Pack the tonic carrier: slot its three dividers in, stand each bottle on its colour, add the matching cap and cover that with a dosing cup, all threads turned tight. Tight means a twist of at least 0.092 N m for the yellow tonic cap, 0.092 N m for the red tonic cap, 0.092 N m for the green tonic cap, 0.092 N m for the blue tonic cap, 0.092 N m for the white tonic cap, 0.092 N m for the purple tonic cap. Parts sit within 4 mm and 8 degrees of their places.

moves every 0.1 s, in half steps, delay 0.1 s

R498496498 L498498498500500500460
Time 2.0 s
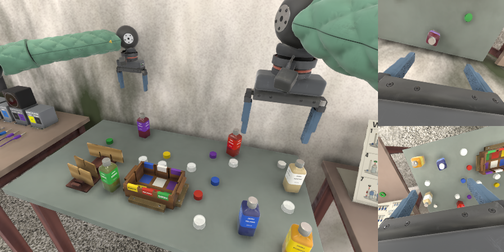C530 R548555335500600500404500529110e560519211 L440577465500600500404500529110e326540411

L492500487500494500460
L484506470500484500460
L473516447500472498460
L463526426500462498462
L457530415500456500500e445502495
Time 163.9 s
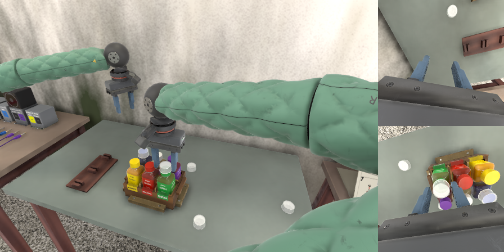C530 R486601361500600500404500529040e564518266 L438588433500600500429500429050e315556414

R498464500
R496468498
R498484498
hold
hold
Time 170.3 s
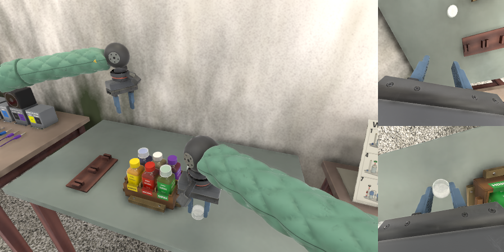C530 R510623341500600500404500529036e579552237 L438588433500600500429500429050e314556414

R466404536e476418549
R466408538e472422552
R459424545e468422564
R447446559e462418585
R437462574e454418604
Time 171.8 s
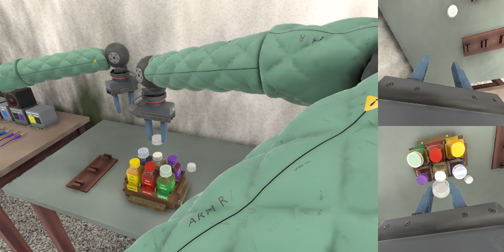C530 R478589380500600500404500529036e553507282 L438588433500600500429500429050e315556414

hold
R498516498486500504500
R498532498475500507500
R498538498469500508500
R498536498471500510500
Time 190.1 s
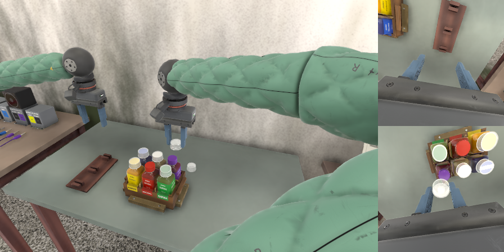C530 R492590376500600500404500529037e561514270 L418588403501600500404501529070e295559411

L500496498
hold
hold
R498516498488500503500
R498534498475500507500
R498540500469500510500
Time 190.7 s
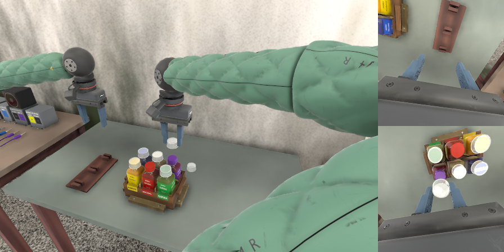C530 R491590376499600497404500529037e559513274 L418588403500600500404500529070e295559411

R498536498471500510500
R498526496479500507500
R497516492484500504500
R495506493
R495502493
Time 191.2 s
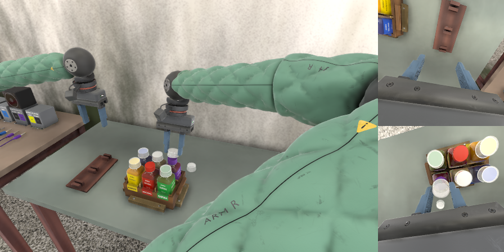C530 R491599376492596474404500529037e558515284 L418588403500600500404500529070e295559411

R497498492
R497498492504500498500
R495500495515500494500
R495502495529500490500e511506474
R498502496535500490500
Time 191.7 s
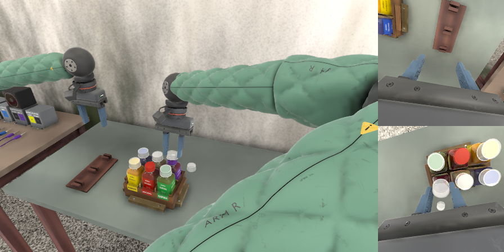C530 R490600374494597478404500529037e558515282 L418588404500600500404500529070e295559411

R500500498535500490510
R498500500521500493504
R498496500
R498480500
R498464498
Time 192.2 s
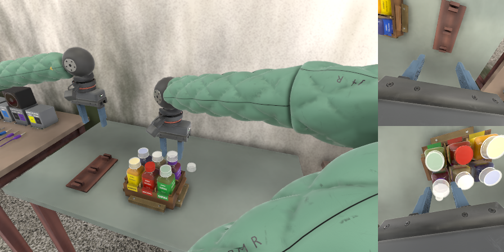C530 R490601374500600500404500529041e561515274 L418588403500600500404500529070e295559411

R496468497
R496482498
hold
hold
R498496498500500500478
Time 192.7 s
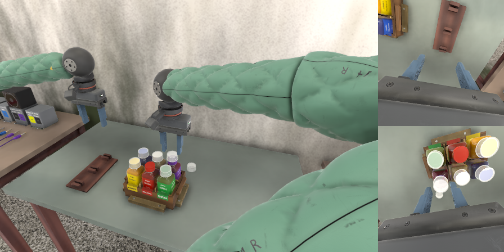C530 R490596374500600500404500529041e560514272 L418588403500600500404500529070e295559411

R498496498
hold
hold
R498498498
R498504498
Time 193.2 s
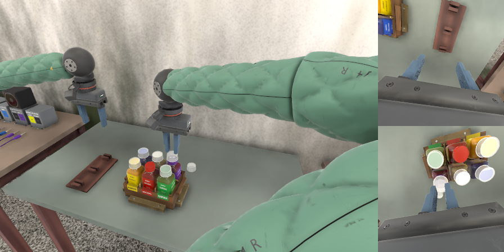C530 R490596374500600500404500529019e560514272 L418588403500600500404500529070e295559411

R498512498
R498512498
R498508498
R498504498
L498498498
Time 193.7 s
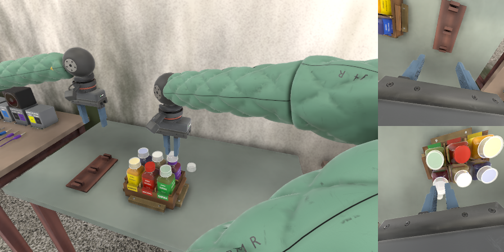C530 R490599374500600500404500529019e560514273 L418588403500600500404500529070e295559411

hold
hold
R498508498e504512516
R498518498
R498520498
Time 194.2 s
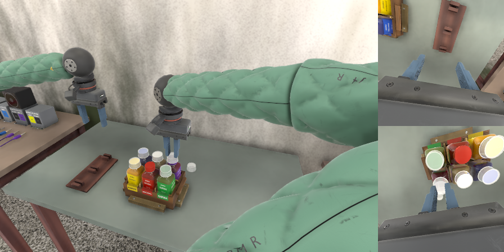C530 R490600374500600500404500529019e561515273 L418588403500600500404500529070e295559411

R498514498
R498508498
R498506498500500500531
R498488498
R500468502500498500500
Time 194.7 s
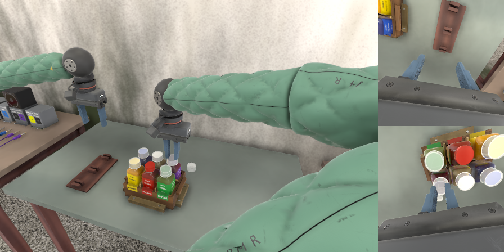C530 R490602374500600500404500529026e561516274 L418588403500600500404500529070e295559411

R508450515500490500500
R518448530500482500500
R528476545502474500500
R534514550500472500500e505524544
R534552548500474500500e509536553
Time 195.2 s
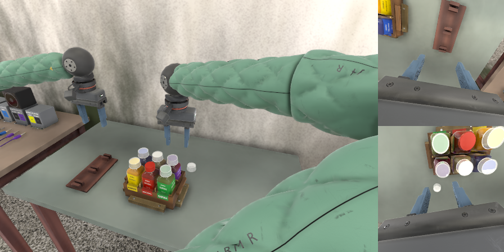C530 R495594382500600500401500515050e560515275 L418588403500600500404500529070e295559411

R529572543500476498500e507538556
R525582539502476498500
R523580538502476500500
R524578535502478500500
R522572534502480500500
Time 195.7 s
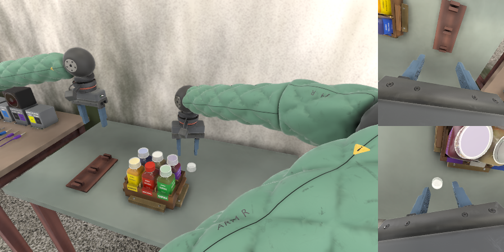C530 R503615393500600500400500492050e562524286 L418588403500600500404500529070e295559411

R518556528500484500500
R510536519500490500500
R505516507
hold
R498496498
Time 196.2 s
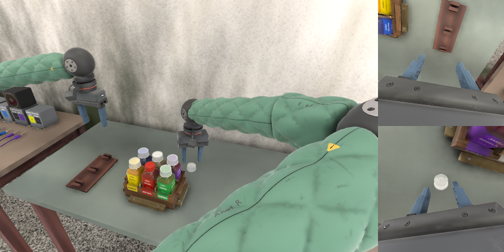C530 R507627399500600500402499482050e563529293 L418588403500600500404500529070e295559411

hold
hold
hold
R498518498e500518520
R498538498e501524526
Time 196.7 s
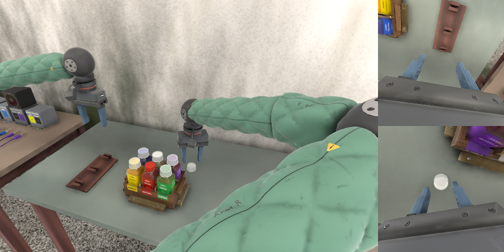C530 R507627399500600500402500482050e563529293 L418588403500600500404500529070e295559411

R498540498e499522526
R498526498e499516522
R498512498
hold
hold
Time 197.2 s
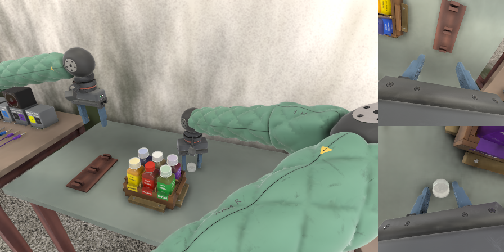C530 R507635399500600500402500482050e563533295 L418588403500600500404500529070e295559411

R498496498500498498482
hold
R498496498500500500500
hold
R498494498
